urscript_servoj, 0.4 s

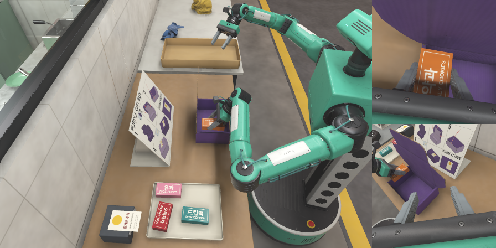R joints 84 62 -62 103 -68 62 -22, 627 -238 1126, 38 72 -58, 88 -47 -1, 60. L joints 76 34 -81 119 -137 98 90, 588 120 904, 59 12 -80, 19 -98 -1, 57. Torso joints 555. Base. Camera 480 960 1801, 18 -66 -73, -97 -25 -1
servoj([1.4713, 1.0824, -1.0812, 1.7982, -1.1830, 1.0784, -0.3816]) # right
rq_move(116) # right
servoj([1.3303, 0.5998, -1.4206, 2.0851, -2.3866, 1.7098, 1.5670]) # left
rq_move(123) # left
set_torso([0.555])
set_base([0.000, 0.000, 0.0000])

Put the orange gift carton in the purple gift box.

servoj([1.4720, 1.0830, -1.0802, 1.7982, -1.1815, 1.0792, -0.3818]) # right
servoj([1.3697, 0.3390, -1.4600, 1.8743, -2.3860, 1.7430, 1.6352]) # left
rq_move(145) # left
set_torso([0.554])
set_base([0.000, 0.000, 0.0005])
